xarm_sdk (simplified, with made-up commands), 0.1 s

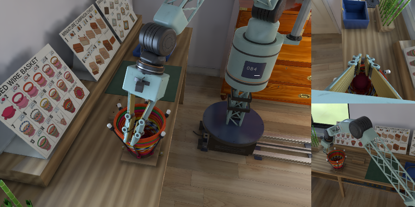R 987 -533 226, 40 -18 -90, -24 -97 9, 13. Base. Camera 1506 -341 859, -74 -15 -66, -20 98 0
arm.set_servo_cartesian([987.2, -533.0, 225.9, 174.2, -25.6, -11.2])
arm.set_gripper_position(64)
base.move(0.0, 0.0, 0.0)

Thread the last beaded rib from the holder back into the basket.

arm.set_servo_cartesian([985.0, -532.4, 221.9, 174.1, -25.6, -11.2])
arm.set_gripper_position(0)
